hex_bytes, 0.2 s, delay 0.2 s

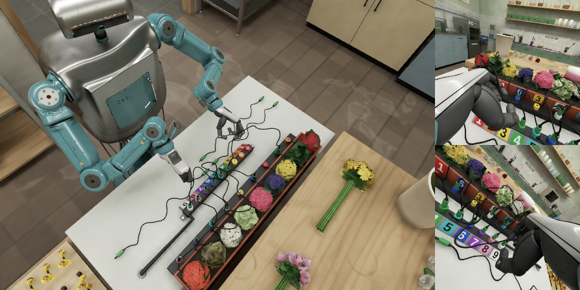R -76 955 410, 7 99 -9, 63 -11 -77, 11, tips 18 28 107, 17 66 107, 6 43 74. L 100 933 556, 2 61 -79, -100 5 2, 11, tips 17 -28 107, 17 -66 108, 6 -44 74. Base. Camera 1945, 5 87 50, 100 -5 0

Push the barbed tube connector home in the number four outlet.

7CA7BD89681464B773E0B8008008008008008008008008006B17FD72277368D8F2E1A800800800800800800800800800800800800
